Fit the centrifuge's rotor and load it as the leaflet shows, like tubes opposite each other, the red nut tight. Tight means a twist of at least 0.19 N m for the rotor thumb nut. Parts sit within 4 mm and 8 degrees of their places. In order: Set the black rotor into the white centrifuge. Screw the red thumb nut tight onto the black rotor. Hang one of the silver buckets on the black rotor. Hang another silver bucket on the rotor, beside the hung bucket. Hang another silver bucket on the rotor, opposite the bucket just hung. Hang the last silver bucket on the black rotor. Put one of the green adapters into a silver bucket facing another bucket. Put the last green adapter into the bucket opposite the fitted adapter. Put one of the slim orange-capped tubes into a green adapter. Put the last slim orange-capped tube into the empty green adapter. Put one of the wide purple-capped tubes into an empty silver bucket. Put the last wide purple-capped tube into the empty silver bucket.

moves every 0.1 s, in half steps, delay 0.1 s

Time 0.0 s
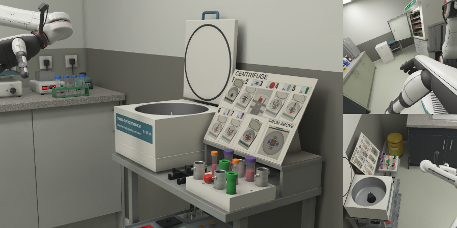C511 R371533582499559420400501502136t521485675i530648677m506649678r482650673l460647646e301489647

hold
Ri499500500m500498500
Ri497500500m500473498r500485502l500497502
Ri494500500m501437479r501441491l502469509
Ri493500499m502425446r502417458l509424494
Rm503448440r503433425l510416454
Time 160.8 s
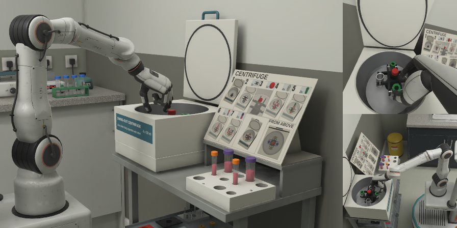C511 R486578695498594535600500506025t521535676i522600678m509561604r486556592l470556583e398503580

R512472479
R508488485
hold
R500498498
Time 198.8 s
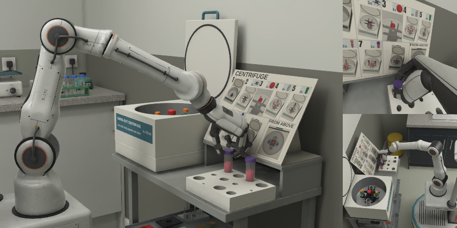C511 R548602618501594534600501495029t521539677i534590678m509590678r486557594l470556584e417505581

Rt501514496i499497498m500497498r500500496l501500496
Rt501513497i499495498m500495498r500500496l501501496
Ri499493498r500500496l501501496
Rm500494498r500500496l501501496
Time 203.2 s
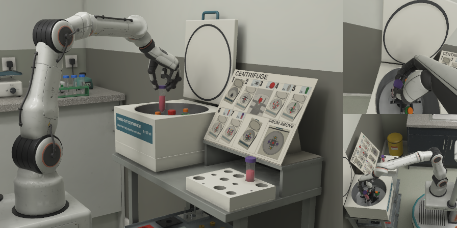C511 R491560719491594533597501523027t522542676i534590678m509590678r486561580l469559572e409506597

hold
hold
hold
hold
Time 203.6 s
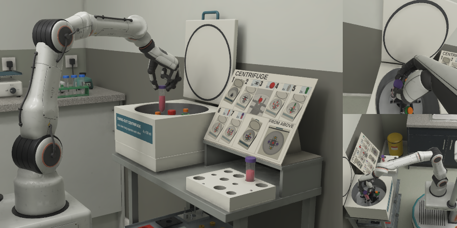C511 R491560719491594533597501523027t522542676i534590678m509590678r486561580l469559572e409506597

hold
hold
hold
hold
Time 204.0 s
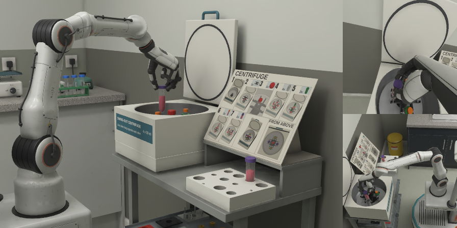C511 R491560719491594533597501523027t522542676i534590678m509590678r486561580l469559572e409506597

hold
hold
R502508496502500498500
R503518494
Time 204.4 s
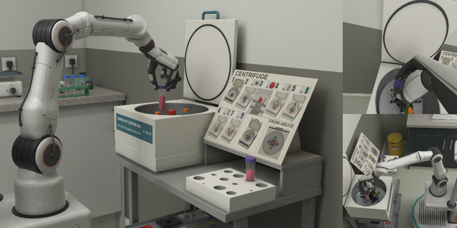C511 R491560719491594533597501523027t522542676i534590678m509590678r486561580l469559572e409506597

R503524494
R500526496
R500536498
R500546498
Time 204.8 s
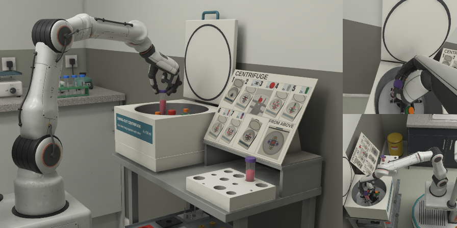C511 R491566719492594534597500523027t522542676i534590678m509590678r486561580l469559572e409506597

R500556498
R498562496
R498554496
R500542496
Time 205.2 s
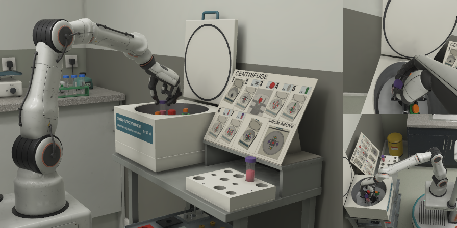C511 R491577719492594534597500523027t522542676i534590678m509590678r486561580l469559572e409506597

R500530498500504500500
R500520498
R500508498500502498500
hold
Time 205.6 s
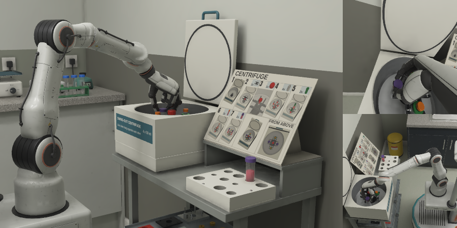C511 R491585719492594534598500521027t522542676i534590678m509590678r486561580l469559572e410506599

hold
hold
hold
hold
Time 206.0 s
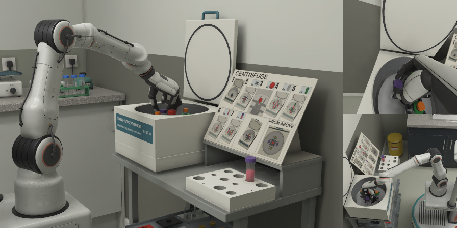C511 R492586719493594534598500521027t522542676i534590678m509590678r486561580l469559572e410506599

R500496496
hold
R500496496
hold
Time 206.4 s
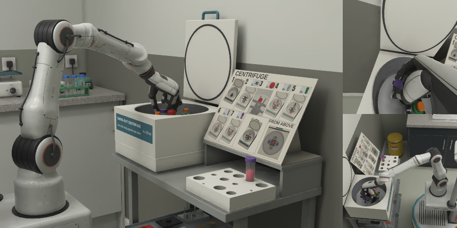C511 R492585719493594534598500521027t522542676i534590678m509590678r486561580l469559572e410506599

hold
hold
hold
hold
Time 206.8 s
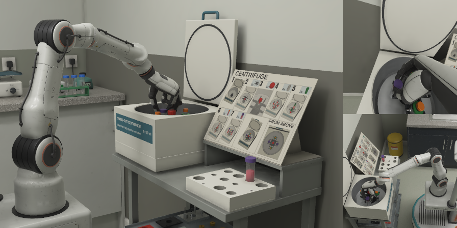C511 R492585719493594534598500521027t522542676i534590678m509590678r486561580l469559572e410506599

hold
hold
Rt500506499i499497499m500497499
Rt500501500i500499500m500499500
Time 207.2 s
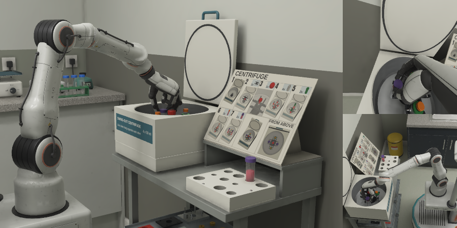C511 R492585719493594534598500521027t522542676i534590678m509590678r486561580l469559572e410506599

Rt500499500i500501500m500501500
Rt500499500i500502500m500502500
Rt500498500i500503500m500503500
Rt500498500i500503500m500503500
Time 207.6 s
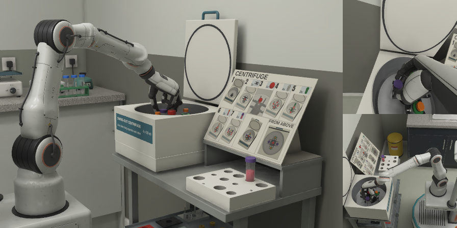C511 R492585719493594534598500521030t522540677i534592678m509592678r486561580l469559572e410506599

Rt500494500i500508500m500507500r500497504l501498505
Ri500506500r500496505l500498505
Rr500498509l501498508
Rr500500506l501499506
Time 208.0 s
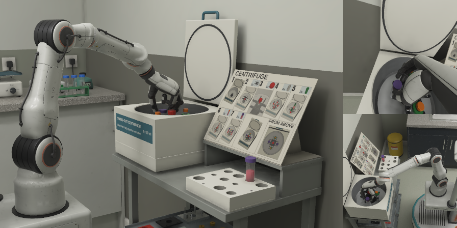C511 R492585719493594534598500521044t521534677i534599678m509599678r486558584l469557577e410506599

Rr500500503l500500504
Rr500500503l500500502
R500490498l500500502
R500478498r500500503
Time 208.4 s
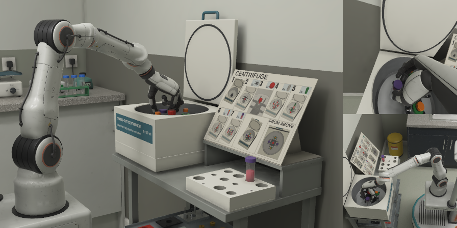C511 R492585719493594534598500521044t521533677i534599678m509599678r486558590l469557582e410506599

R501458492r500500502l501499502
R505440486r500499502
R517436468500502500500
R532452441500504502500
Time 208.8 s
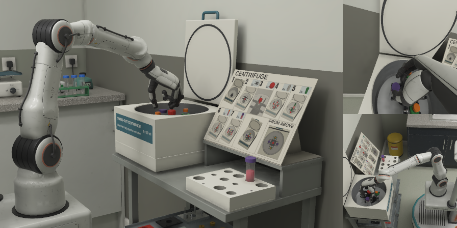C511 R492577718493594534598499521045t521533677i534599678m509599678r486557593l470555584e409506597

R544472420500506502500
R551490411500508500500
R553498407500508500500
R554500405500508500500
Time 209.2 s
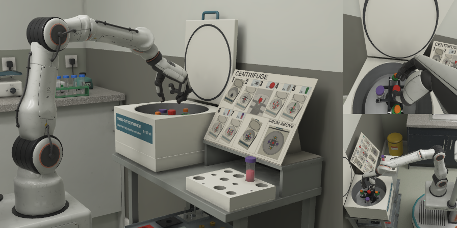C511 R501571703494594535599500516045t521533677i534599678m509599678r486557594l470555585e406504590

R554502403498508500500
R552504407498508500500
R553502407498508498500
R553504407498508500500
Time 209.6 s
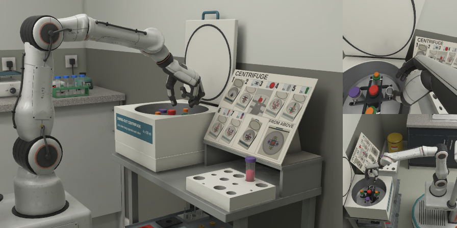C511 R513571682495593535599501511045t521533677i534599678m509599678r486557594l470555585e403503584

R553504407498508500500
R553506407498508500500
R554506405498508498500
R554508405498510498500
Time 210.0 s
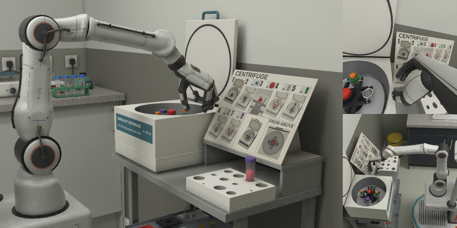C511 R525572662497594535600501506045t521533677i534599678m509599678r486557594l470555585e403503582

R551508409498510500500
R551510409498508500500
R552510407498508500500
R551512409498508500500
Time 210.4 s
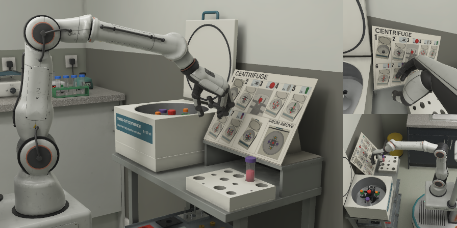C511 R536574641499594535600501500045t521533677i534599678m509599678r486557594l470555585e405503581

R553512407500508500500
R553512407500508498500
R552512405498510498500
R551510409498510498500
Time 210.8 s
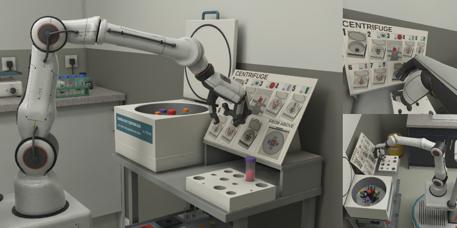C511 R548577621501594535600501494045t521533677i534599678m509599678r486557594l470555585e411504581

R551514411498508500500
R549520414498508500500
R539534428498508498500
R525550454
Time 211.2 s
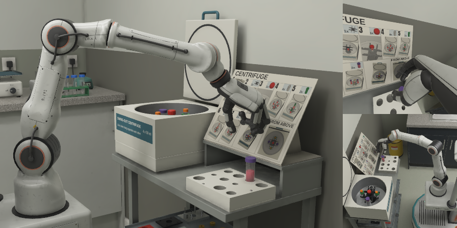C511 R559581601503594535599502488045t521533677i534599678m509599678r486557594l470555585e420506579

R510554479
R503544494
R498526500
R498512502
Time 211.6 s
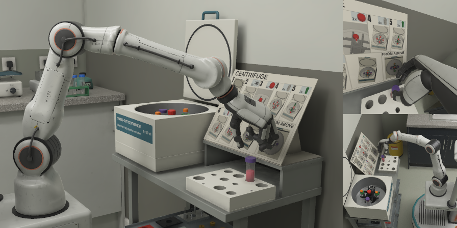C511 R563591594504594534599501487045t521533677i534599678m509599678r486557594l470555585e425508577

R498504502
R498502502
hold
hold
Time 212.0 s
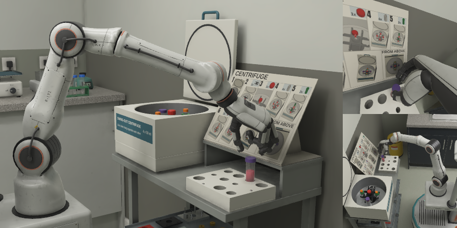C511 R563594594504594534599500486045t521533677i534599678m509599678r486557594l470555585e426508578

R498498500
hold
hold
hold
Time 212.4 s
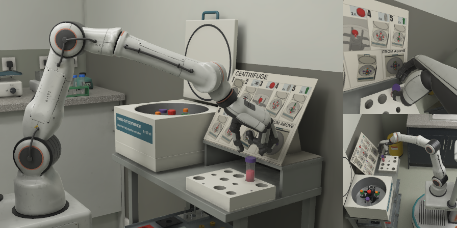C511 R563594594504594534599500486045t521533677i534599678m509599678r486557594l470555585e426508578

hold
R496498502
hold
hold
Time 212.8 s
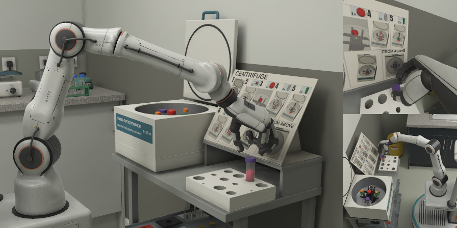C511 R563594595504594534599500486045t521533677i534599678m509599678r486557594l470555585e425508578

hold
R498500500
hold
hold
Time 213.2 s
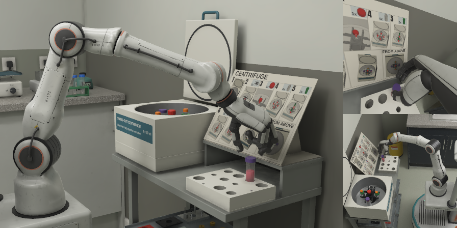C511 R563594595504594534599500486045t521533677i534599678m509599678r486557594l470555585e425508578

hold
hold
hold
hold
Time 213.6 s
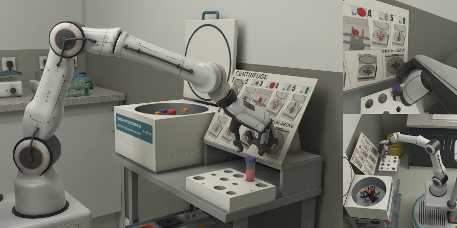C511 R563594595504594534599500486045t521533677i534599678m509599678r486557594l470555585e425508578

R498506500
R498516498500498500500
R498530498
R500534498t500503500i500496500m500497500
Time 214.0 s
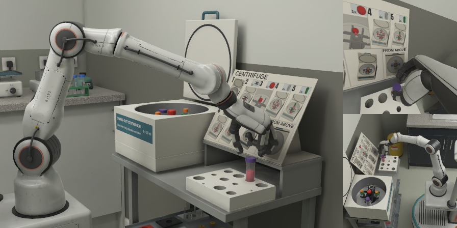C511 R562596595504594534599501487045t521533677i534599678m509599678r486557594l470555585e426508577

R498530500t500505500i500493500m500494500
R498520500t500505500i500493500
R498508500t500504500i500493500m500494500
R498502500t500504500i500493500m500494500
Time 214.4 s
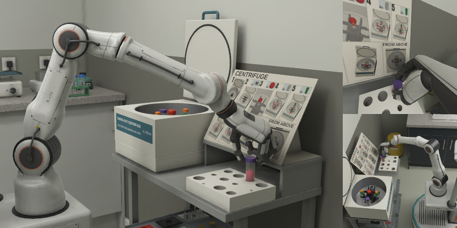C511 R563602594504594534599501487034t522538677i534593679m509594678r486557594l470555585e428509577

Rt500504500i500493500m500494500
Rt500499500i500499499m500494500
Rt500506499i499496499m500498499r500500499l500500499
Rt501512497i499495498m500498498r500501496l500501497
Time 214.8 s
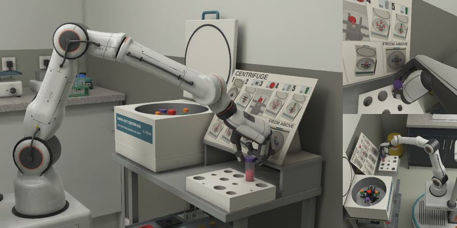C511 R563603594504594534599501487029t522537677i534588678m509588679r486557594l470555585e428509577

Rt501514497i499494499m499497498r500500496l501501496
Ri499494498r500500496l501501496
Ri499493498m500495498r500500496l501501496
Rr499500496
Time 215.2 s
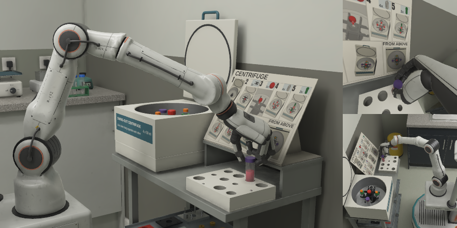C511 R563603594504594534599501487027t522540677i534588679m509589678r486557589l470556581e428509577

Rt501512497r499501496l500501497
R498486500r500501496l500501497
R498470500r500501496l500501497
R498446500t501513497i498492498r500501496l500501497
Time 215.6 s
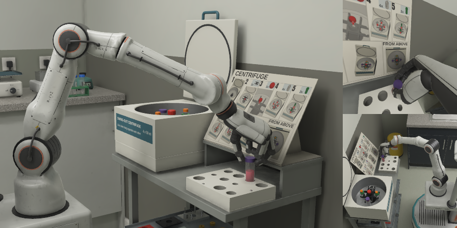C511 R563601594504594534599501487027t522540677i534588679m509589678r486558583l469558576e427508577

R498426502l500501497
R490412515r499502498
R479406532
R466420555
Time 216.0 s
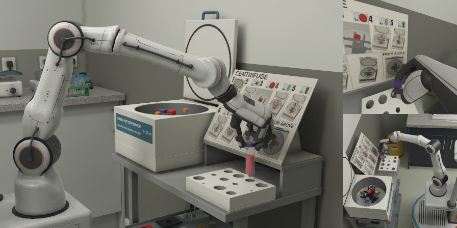C511 R562587596504594534599500487027t521540677i534588679m509589678r486559580l469559573e423507578

R457438572r500502499
R451450584
R449454585
R447454585
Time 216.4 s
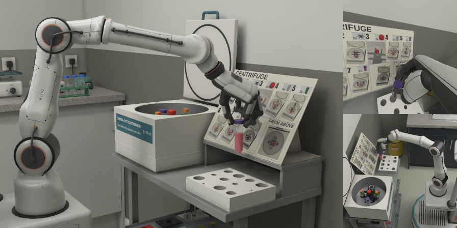C511 R554573610504594534599500487027t521540677i534588679m509589678r486561579l469559572e413505580

R447456585
R449456585
R449456585
R449456585
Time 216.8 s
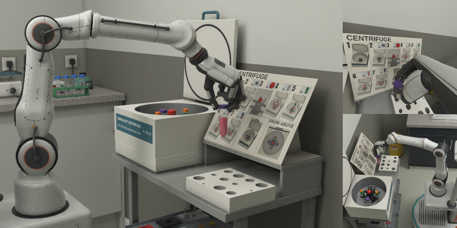C511 R543564629505594534599500486027t521540677i534588679m509589678r486561579l469559572e405503581

R451456584
R451456584502498502500
R449456585
R449462585
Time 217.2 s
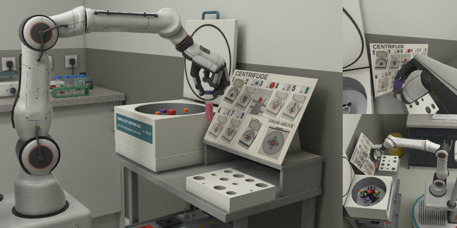C511 R532554648505594534599500487027t521540677i534588679m509589678r486561579l469559572e402503581

R449466589
R449480591
R448490593
R450502594
